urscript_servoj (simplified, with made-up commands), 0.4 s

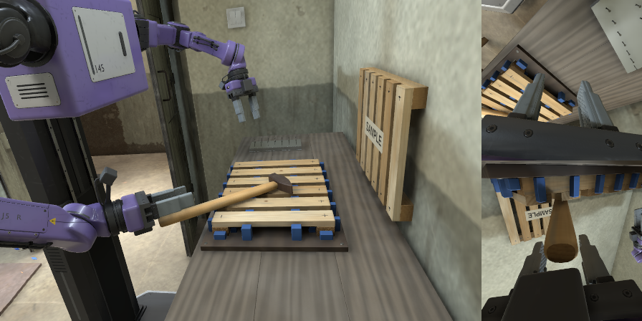R joints -18 70 122 121 81 -58 -30, 317 -165 898, 83 56 0, -55 82 -16, 48. L joints 78 88 84 131 -82 -69 14, 403 280 954, 21 -23 -95, 75 66 0, 47. Torso joints 832. Base. Camera 554 -709 1193, -18 91 -36, 98 15 -10
right: servoj([-0.3070, 1.2180, 2.1355, 2.1200, 1.4053, -1.0087, -0.5236])
right: rq_move(125)
left: servoj([1.3629, 1.5337, 1.4601, 2.2821, -1.4331, -1.2000, 0.2433])
left: rq_move(127)
set_torso([0.832])
set_base([0.000, 0.000, 0.0000])

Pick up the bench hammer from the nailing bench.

right: servoj([-0.2547, 1.1204, 2.1014, 1.9877, 1.3393, -0.9993, -0.4647])
right: rq_move(141)
